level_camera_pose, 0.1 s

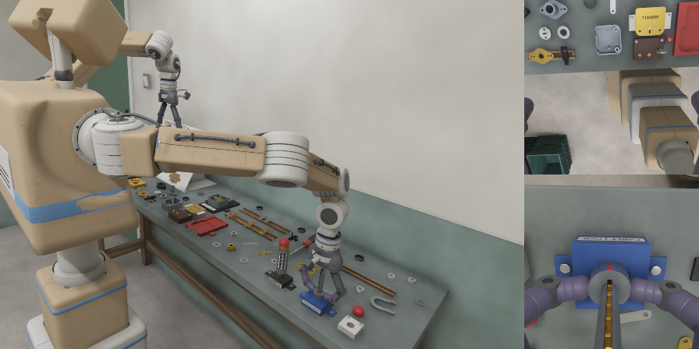R 186 540 671, -1 100 -1, -71 0 70, 25, tips 0 -23 130, 0 19 130. L -329 242 1171, 0 100 0, 71 0 -70, 126, tips 0 75 146, 0 -74 147. Base. Camera 569, 2 32 95, 100 -7 0
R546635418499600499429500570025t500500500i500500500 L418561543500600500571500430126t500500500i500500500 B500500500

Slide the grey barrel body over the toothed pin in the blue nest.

R546636418499600499429500571011t500506497i500489495
